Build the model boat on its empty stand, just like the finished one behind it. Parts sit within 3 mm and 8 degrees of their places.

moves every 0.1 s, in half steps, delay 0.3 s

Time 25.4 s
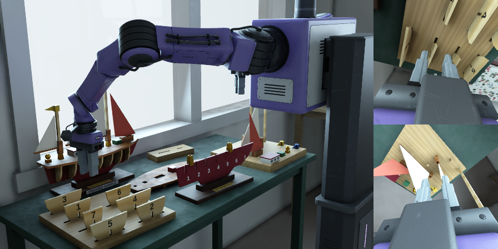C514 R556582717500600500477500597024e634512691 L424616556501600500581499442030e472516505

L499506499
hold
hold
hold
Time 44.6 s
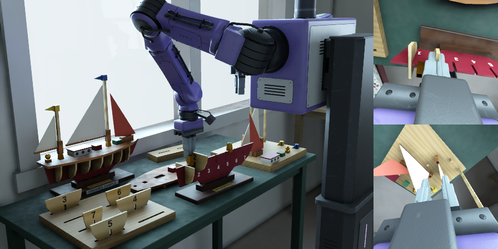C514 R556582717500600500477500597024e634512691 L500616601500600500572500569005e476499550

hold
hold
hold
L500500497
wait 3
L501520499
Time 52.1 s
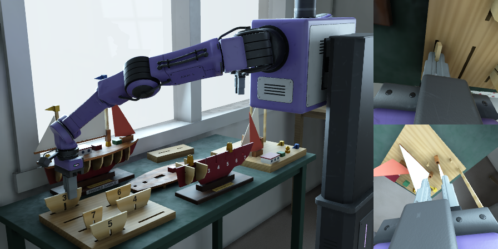C514 R556582717500600500477500597024e634512691 L407635565500600500571500429005e470539531

L540440517500488500500
L571438528500478500500
L599442539500462500500
L615442543500452497500
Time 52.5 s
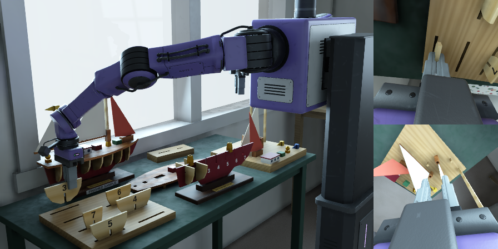C514 R556582717500600500477500597024e634512691 L408626566500600500571500430005e469532527

L622446547500444497500
L623446548500440497500e510444470
L624450548500440497500e510450479
L625450547500440497500e510452487
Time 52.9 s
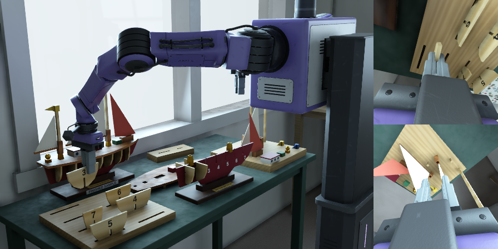C514 R556582717500600500477500597024e634512691 L424616572499600500584501446005e469520517

L625452547499440499500e510448498
L626454548499440499500
L628458550499438499500
L628460550499440499500
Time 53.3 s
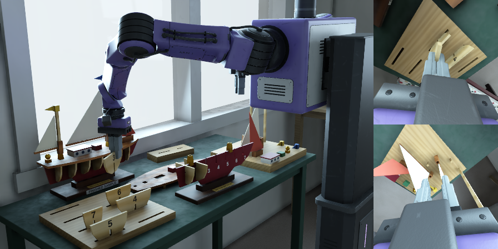C514 R556582717500600500477500597024e634512691 L444607580500600500598500478005e471511513

L629464551499440499500e510444547
L629470551500440500500
L631478555501438499500
L631488555501440499500
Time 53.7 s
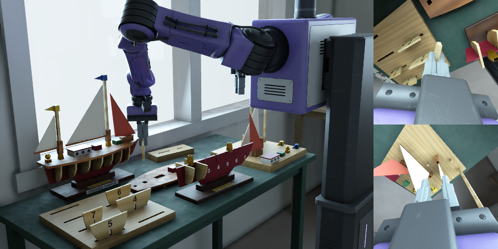C514 R556582717500600500477500597024e634512691 L466599589499600500599501513005e472502517

L629504557500440497500e528456603
L628520558500442497500e532466613
L619534555501452499500e535482616
L607544551501466499500e536496611
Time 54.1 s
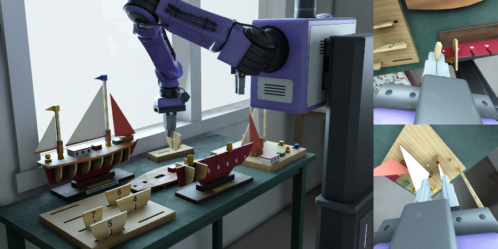C514 R556582717500600500477500597024e634512691 L487595598499600500589501546005e475493529

L574550536501482499500e526508585
L544550521e515516556
L518538510e505516530
Le500508511
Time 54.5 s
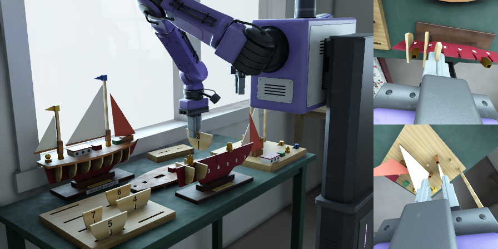C514 R556582717500600500477500597024e634512691 L506600607500600500573501568005e481489549

hold
hold
L500502500
hold
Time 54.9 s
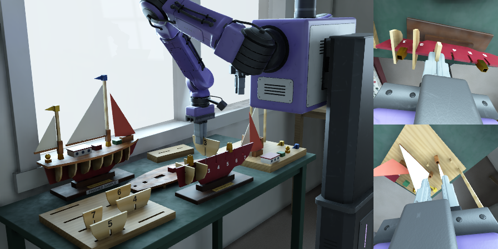C514 R556582717500600500477500597024e634512691 L510606608500600500572500569005e482492557

L499504499499500501500
L497506500
L499510501
L499514501
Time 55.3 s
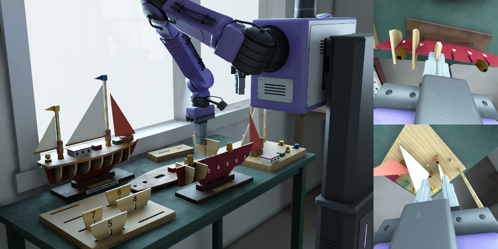C514 R556582717500600500477500597024e634512691 L510606608500600500572500569005e482492557

L500524500
L500536500
L500542500e499522516
L500542500e499522516
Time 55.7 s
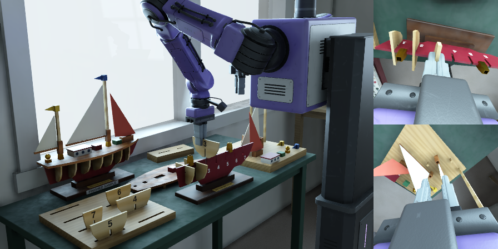C514 R556582717500600500477500597024e634512691 L510607609500600499572501569005e483492558

L501536499e499516510
L500528500e500512508
L500518500e500504503
L500510500e500502500
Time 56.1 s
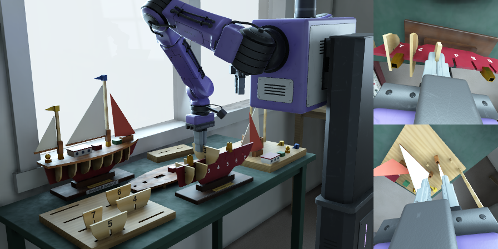C514 R556582717500600500477500597024e634512691 L510613609500600499572501569005e482496561

Le500498497
hold
hold
L500520500
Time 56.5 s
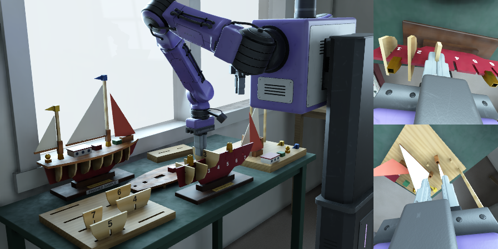C514 R556582717500600500477500597024e634512691 L510616609500600500572501569005e482498562

L500536500
L500546500
L500540500
L500526500
hold
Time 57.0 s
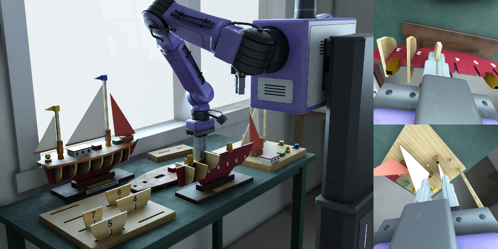C514 R556582717500600500477500597024e634512691 L510618609500600499572501569005e482500563

hold
hold
L501502499500500500511
Le497498494
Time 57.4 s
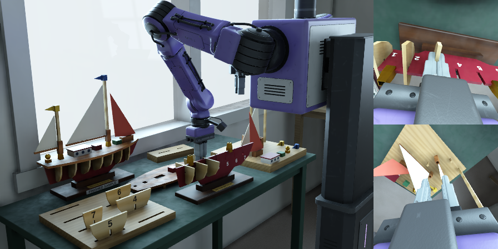C514 R556582717500600500477500597024e634512691 L510624609500600499572501569005e483503566

hold
hold
hold
hold
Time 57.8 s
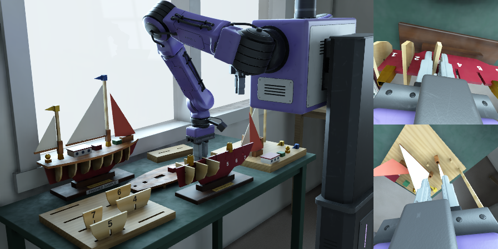C514 R556582717500600500477500597024e634512691 L510624609500600499572501569016e483503566

hold
L500492500
L500482500
L500468500
L499458499500500500514
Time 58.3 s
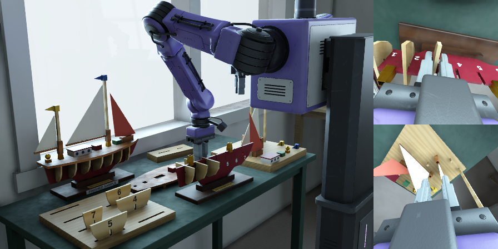C514 R556582717500600500477500597024e634512691 L510624609500600499572501569016e483503565

L500446500500506500500e497460469
L496436499500516500500e494456458
L481434487500530500500e484462439
L460438472500544500500e475468417
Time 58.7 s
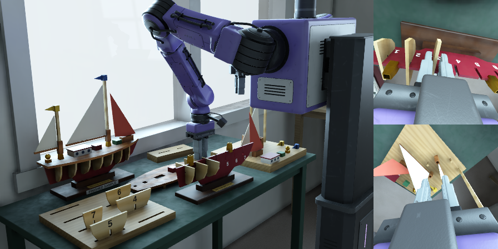C514 R556582717500600500477500597024e634512691 L510619609500600499572501569016e483500564

L436446454500558500500e466480391
L416454440500568500500e465492373
L405468429500572500500e466506363
L400482425500574500500e472520363
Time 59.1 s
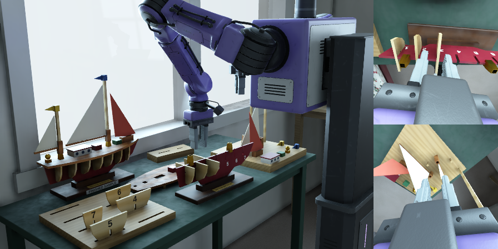C514 R556582718500600500477500597024e634512691 L507608607500600500581500558030e480494555

L402502420499574501500e479532370
L404522417499574501500e486544380
L412544416497574500500e492552394
L417560416497574500500
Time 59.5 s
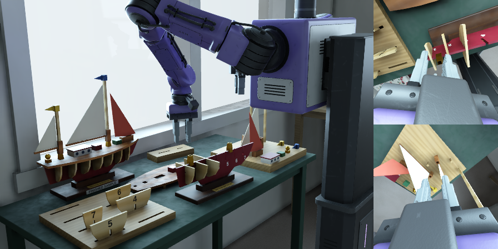C514 R556582717500600500477500597024e634512691 L495601598500600501596500527030e474494533

L426572416499574501500
L430578420499574501500
L436582423500574500500
L440580427499570501500e507548453
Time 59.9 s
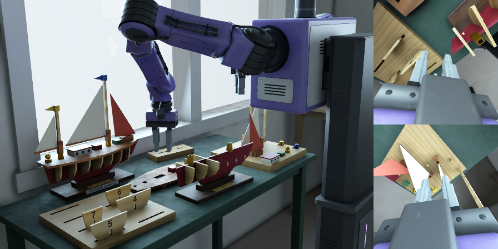C514 R556582717500600500477500597024e634512691 L477606583500600500598500479030e472503514

L453568442500552500500
L466554458499532501500
L480532478
hold
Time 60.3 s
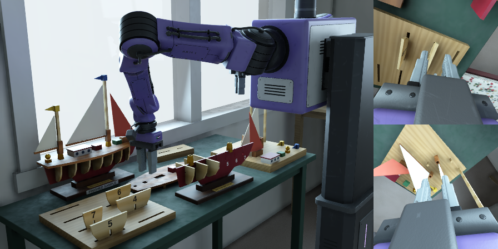C514 R556582717500600500477500597024e634512691 L467617571501600500583500444030e473512505

L499506499
hold
hold
L501514501
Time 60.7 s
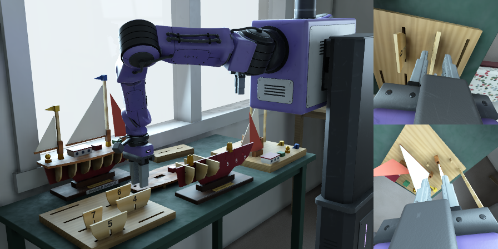C514 R556582717500600500477500597024e634512691 L461626564500600500571499429030e473515503

L501528501
L501546501
L501556501
L501554501
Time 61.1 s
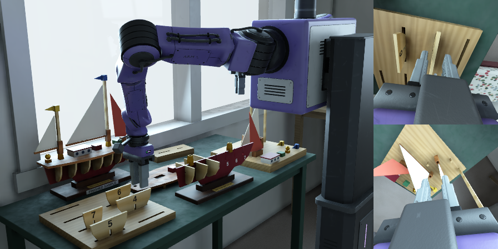C514 R556582717500600500477500597024e634512691 L462626564500600499571500430030e473516503

L500542500
L499524501503500500500
L500512500
hold
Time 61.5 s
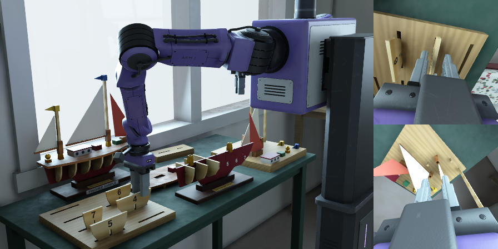C514 R556582717500600500477500597024e634512691 L462633564500600499571499430030e471518509

L500504500500500500470
L500502500
hold
L500502500
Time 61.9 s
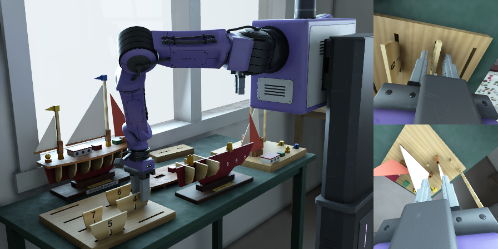C514 R556582717500600500477500597024e634512691 L462637564500600500571500430030e471519510

hold
hold
L500492500e504496484
L500480500
L500468500
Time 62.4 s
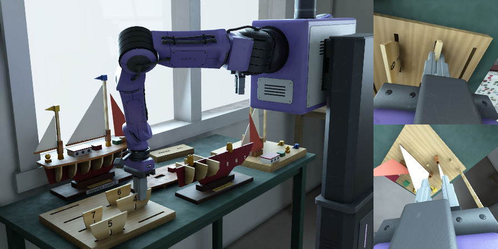C514 R556582717500600500477500597024e634512691 L462637564500600500571500430005e471519510

L500458500
L503448503
L507436510500496500500
L524424527500480500500e511468477
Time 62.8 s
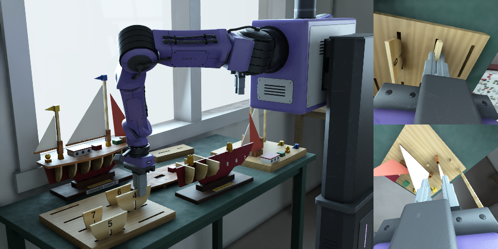C514 R556582717500600500477500597024e634512691 L462634564500600500571500430005e471519508

L541416546500462500500e507462493
L559410563499446499500e502454518
L564410572499436499500e499444538
L569412576499430499500e499436552
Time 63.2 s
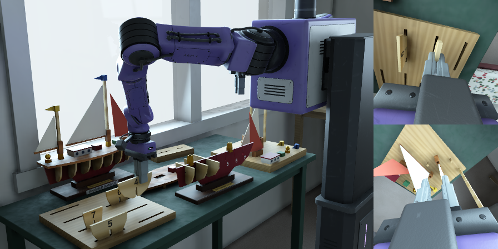C514 R556582717500600500477500597024e634512691 L464622567500600501575500434005e473514503

L571416579500428500500e502434561
L576422580500428500500
L581430583500426500500
L587444585501426499500
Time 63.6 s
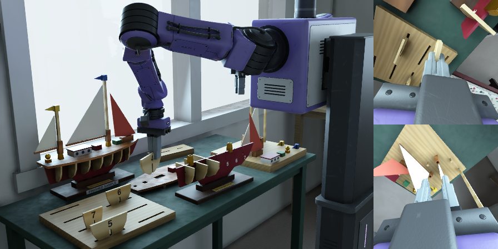C514 R556582717500600500477500597024e634512691 L474606578500600500594500465005e473506508

L593458588501426499500e524436607
L598480588501428499500e531450617
L603498587501428499500e538460627
L604520582501428499500e547472633
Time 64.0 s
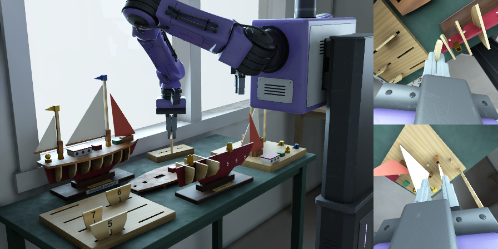C514 R556582717500600500477500597024e634512691 L488594592499600500600501507005e474494523

L604534580501428499500e555480632
L597546573501438499500e556498625
L585552564501452499500e553510608
L557554545501472499500e538520579
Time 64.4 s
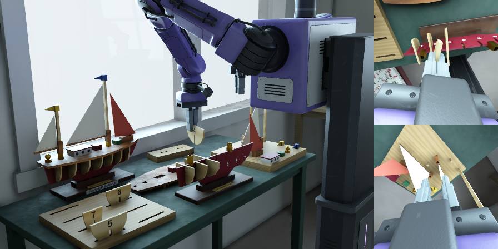C514 R556582717500600500477500597024e634512691 L503593605499600500590501543005e480486544

L533552524501486499500e520522551
L510538510
hold
hold
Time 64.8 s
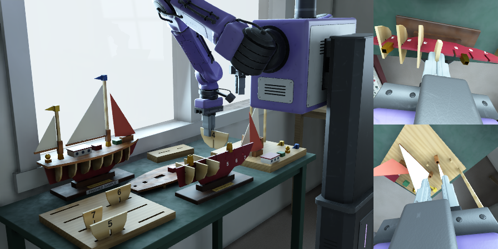C514 R556582718500600500477500597024e634512691 L518602617500600499573501569005e490488564

hold
hold
L500506500
L500510500
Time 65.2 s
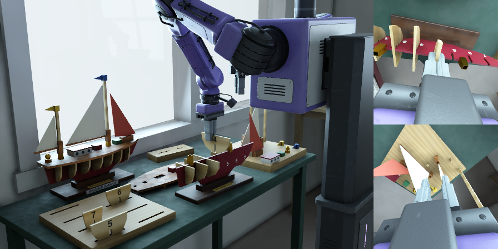C514 R556582717500600500477500597024e634512691 L519605617500600500572500570005e490490568

L500514500
L500520500
L500530500
L500540500
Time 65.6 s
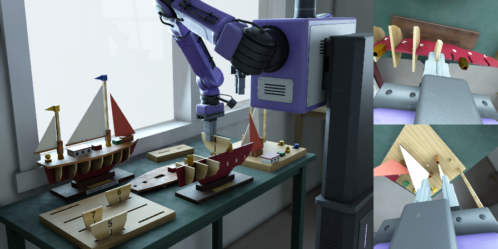C514 R556582717500600500477500597024e634512691 L519606617500600500572500569005e490490568

L500542500
L500540500e500518511
L500532500e499516507
L500524500e499510504
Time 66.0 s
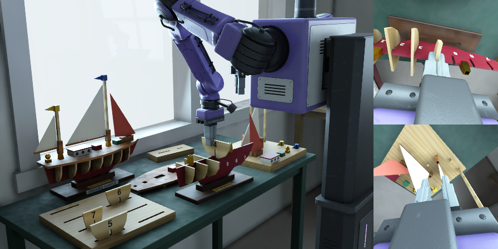C514 R556582717500600500477500597024e634512691 L519611617500600500572500569005e491493570

Le499504501
hold
hold
L500508500
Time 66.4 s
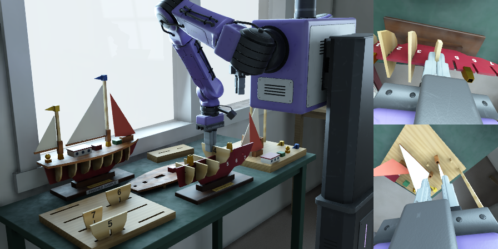C514 R556582717500600500477500597024e634512691 L519615618500600500572500569005e491496573

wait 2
L500502500501500501500
L500496500503500503500
hold
L500500500
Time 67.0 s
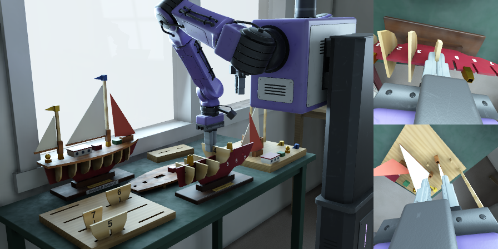C514 R556582717500600500477500597024e634512691 L519615617500600500572500569005e491497573

L501506499
L501510499
L500510500
hold
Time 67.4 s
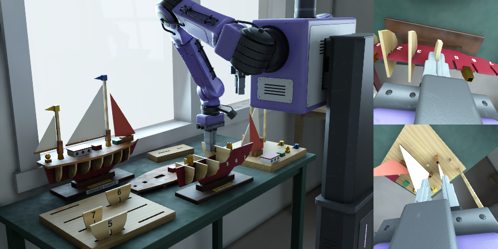C514 R556582717500600500477500597024e634512691 L519615618499600501572500569005e492495573

hold
L499502499500500500500
L499496499499500499500
hold
L500500500
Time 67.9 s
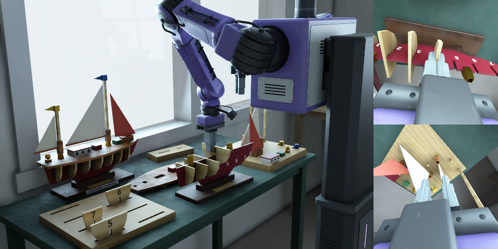C514 R556582717500600500477500597024e634512691 L519615617499600501572500569005e492496573

L500508500
L501512499
hold
hold
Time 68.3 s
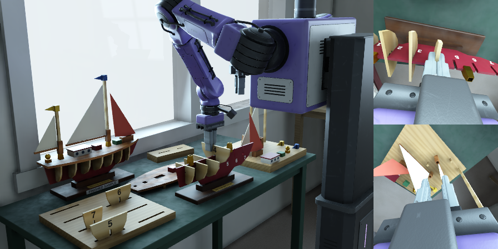C514 R556582717500600500477500597024e634512691 L519615617500600500572500569005e491496573

L500504500
hold
hold
L500520500
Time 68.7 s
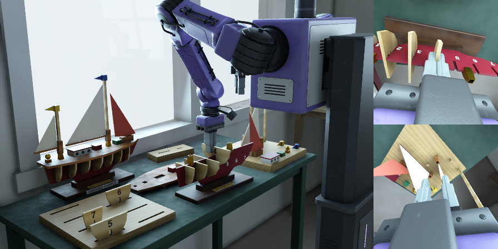C514 R556582717500600500477500597024e634512691 L519616617500600500572500569005e491496573

L500536500e499522510
L500546500
L500540500
L500526500
hold
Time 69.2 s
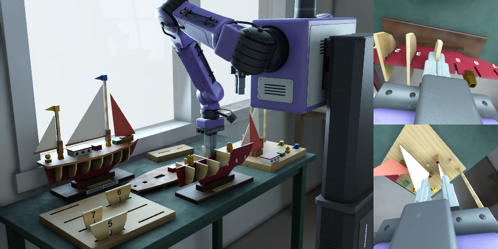C514 R556582717500600500477500597024e634512691 L519618617500600500572500569005e492498574

hold
hold
L500502500500500500511
hold
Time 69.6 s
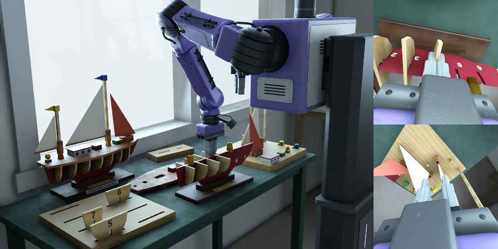C514 R556582717500600500477500597024e634512691 L519623617500600500572500569005e492502576

hold
hold
hold
hold
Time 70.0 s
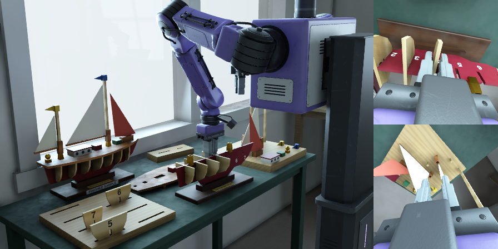C514 R556582717500600500477500597024e634512691 L519623617500600500572500569016e492502576

L500492500
L500482500
L500468500
L497462497500500500514
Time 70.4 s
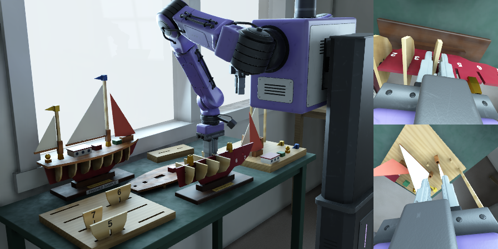C514 R556582717500600500477500597024e634512691 L519623617500600500572500569016e492502576

L484456487500502500500
L466454478500506500500e471464444
L442448460500522500500e454464416
L420442447500538500500e442468390
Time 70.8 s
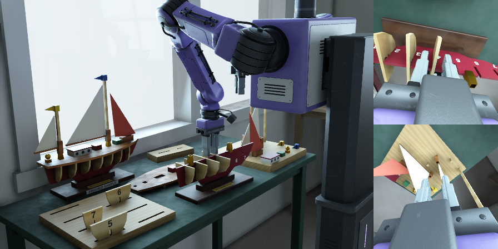C514 R556582717500600500477500597024e634512691 L519618617500600500572500569030e492498574

L407440434500548500500e442470370
L403444427500552500500e448478362
L404458417500554500500e456490356
L407472409497556500500e463502355
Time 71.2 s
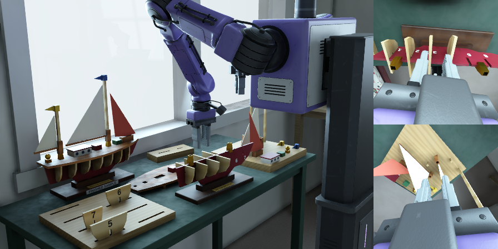C514 R556582718500600500477500597024e634512691 L511610612500600500579500562030e485493563

L410490400497556500500e473514356
L414504393497554500500e482524359
L418518389499554501500e490532359
L424526386499554501500e500542360
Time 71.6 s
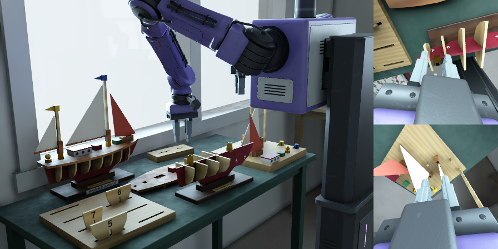C514 R556582717500600500477500597024e634512691 L495601599500600501594500535030e477491539

L430534386499554501500e510550364
L434540385499554501500e521558367
L437546385499554501500e531564371
L438548386499554501500e543574374
